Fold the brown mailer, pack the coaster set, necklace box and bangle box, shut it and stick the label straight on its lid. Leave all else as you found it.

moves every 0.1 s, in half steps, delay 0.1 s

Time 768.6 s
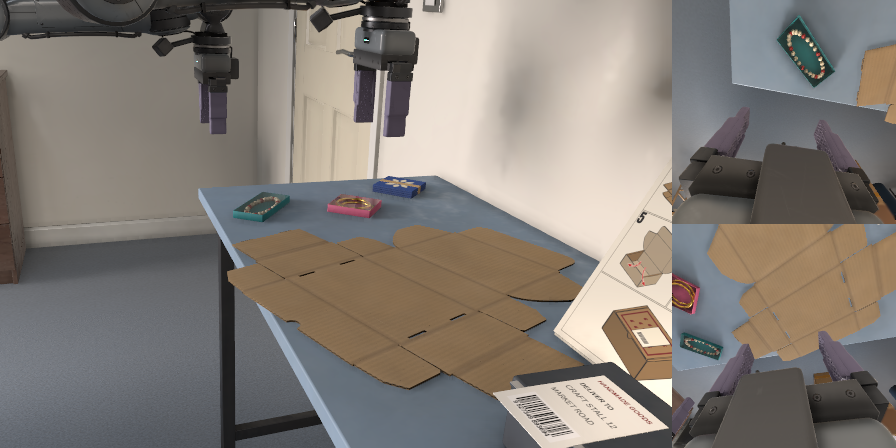C519 R517541471500600500536500407094e442496422 L446557538500600500536500407094e360510514

hold
R500494500 L500496500
R500482500e500482500 L500482500e500482500
R500466500e500464500 L500466500e500464500
R501454502e500456500 L503454501e500456500
R500450500e501458502 L500450500e501458502
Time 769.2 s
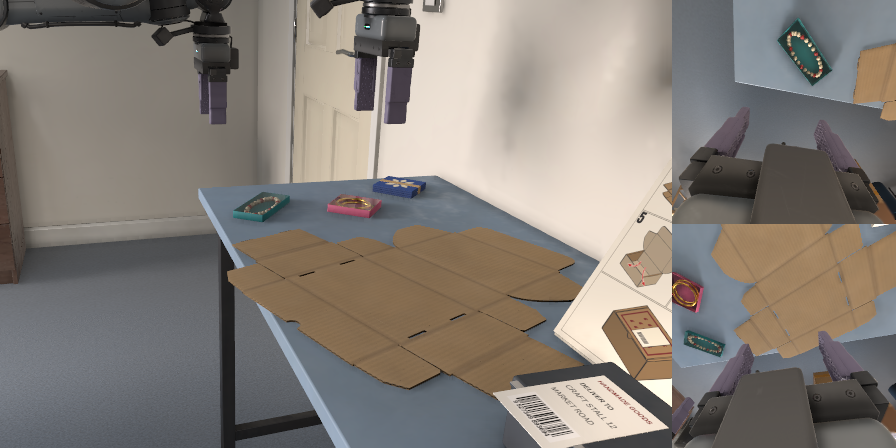C519 R517535471500600500536500407094e442492422 L446551538500600500536500407094e360507514

R500454500e500458500 L500454500e500460500
R500458500e500460500 L500458500e500460500
R500460500e500460500 L500460500e500460500
R500462500e500460500 L500462500e500460500
R500472500e500460500 L500472500e499460498
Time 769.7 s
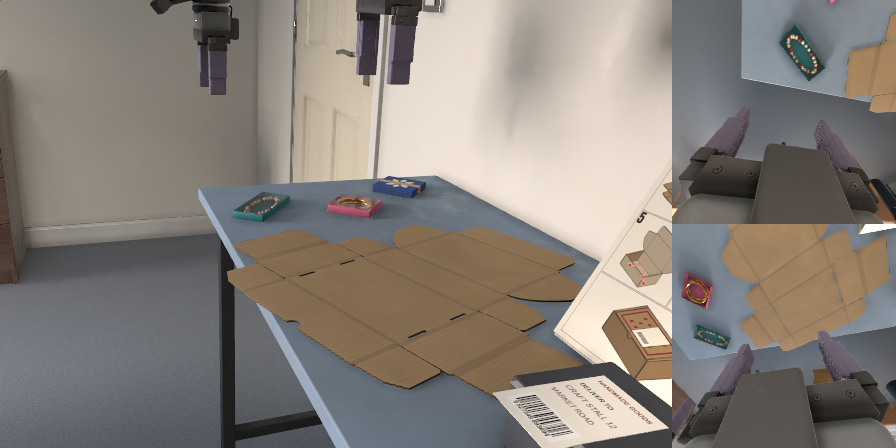C519 R517523471500600500536500407094e442481422 L446539538500600500536500407094e360495514

R500488500e499474498 L499486498e499474498
hold
hold
hold
hold
R500498500
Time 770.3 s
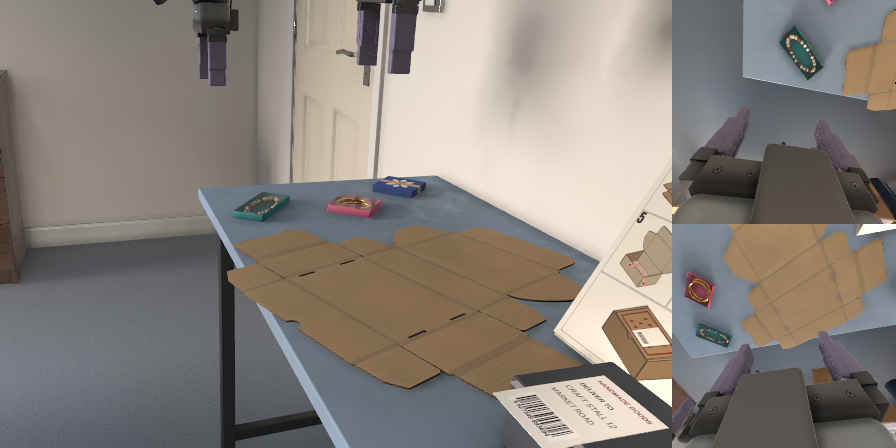C519 R517520471500600500536500407094e442475422 L446536538500600500536500407094e359490514

R501500497499500498500
R508502493497502493500
R513508484494506485500
R517512478492508480500 L500500500
R518518474492508473500
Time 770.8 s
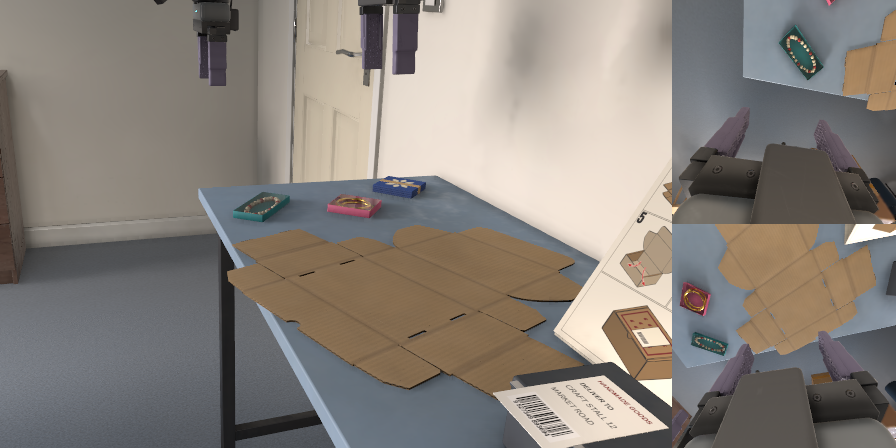C519 R519521469508600497533494406094e442476419 L446536538500600500536500407094e359490514

R513524473492508469500
R501532476493506466500e496516424
R485544478498502467500e495512410
R462558479502498471500e492508402 L500500500
R433574481506494478500e486504398
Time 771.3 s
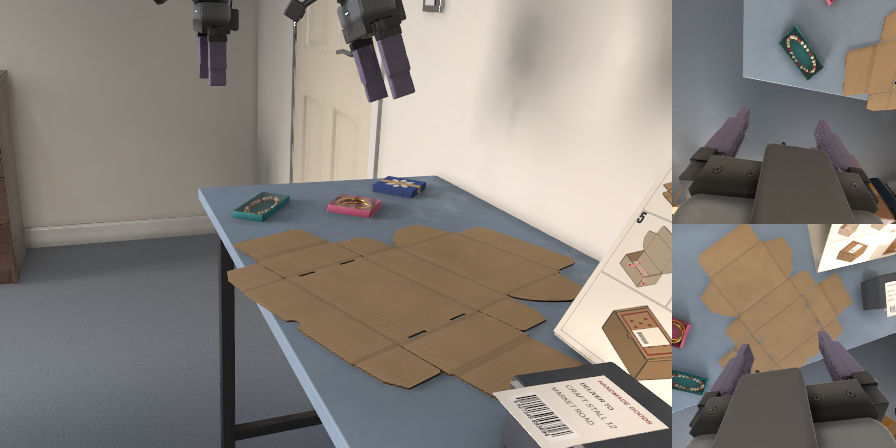C519 R519531462537592490524480405094e441480400 L446536538500600500536500407094e359490514

R401588477510490487500e482498395
R368600466513488499500e479490392
R340608449515488511500e480482394
R317606432512490521500e479476398
R302596417510494531500e478472406
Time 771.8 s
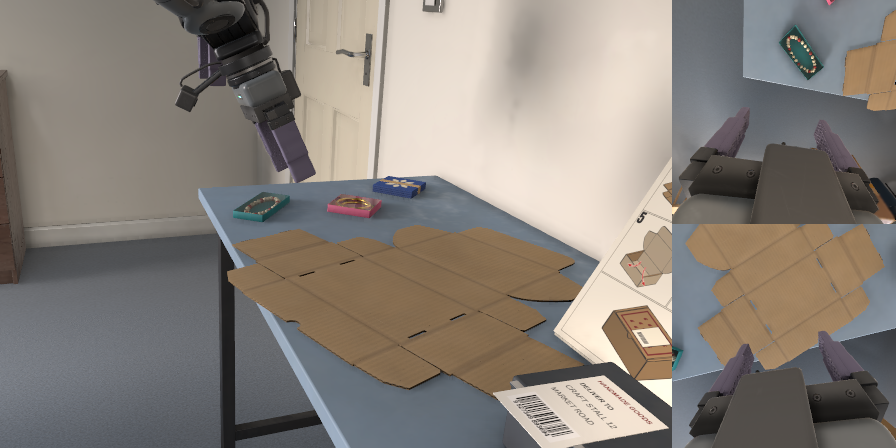C519 R485557452540591503532489406094e437478372 L446536538500600500536500407094e359490514

R299580405508498536500e478468416
R306560396504502537500e482464426
R324540397499504537500e484466438
R353524410498506533500e487472451
R386512429498506527500e492478464
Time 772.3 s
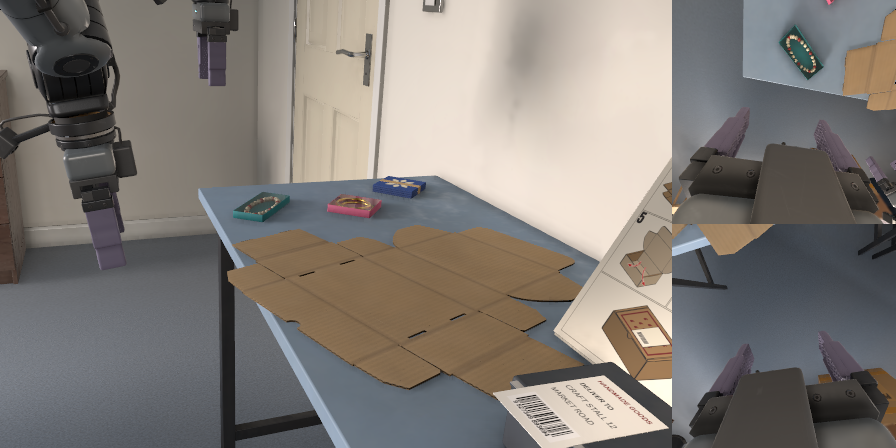C519 R433574425510599507532503405094e432469350 L446536538500600500536500407094e360490514

R426504454497504519500e496484478
R465500477e496492491
R491500495e499498498
hold
hold
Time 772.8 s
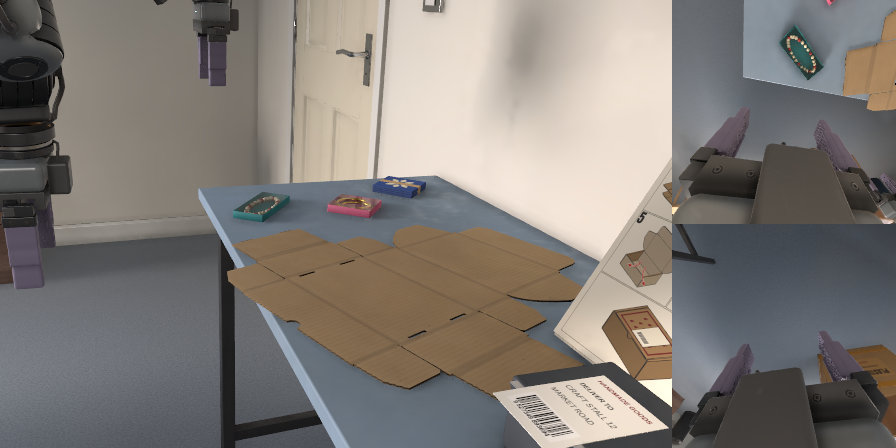C519 R419575417499600505529505404094e431465344 L446536538500600500536500407094e359490514

hold
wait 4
B501499501
B505494504
B510486510
B516478515
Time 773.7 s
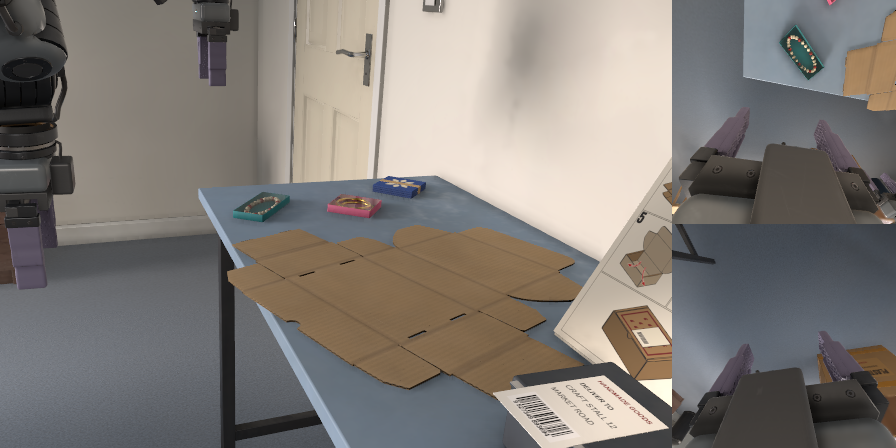C519 R420575417499600505529505405094e432465344 L446536538500600500536500407094e360490513

B522472520
B527466524
B531460528
B534455532
B537452535
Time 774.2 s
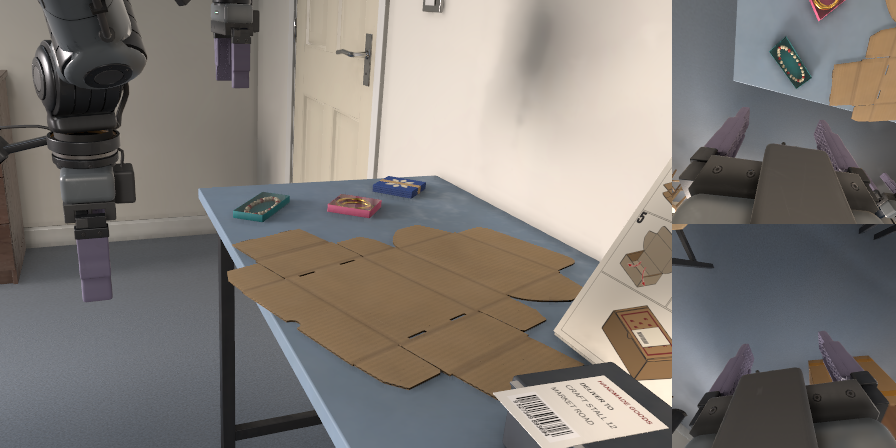C519 R441575410499600505537505407094e459465339 L457536533500600500544500410094e373490502

R503500501 B540450536
B542448537
B542447538
B541448538
B540449537
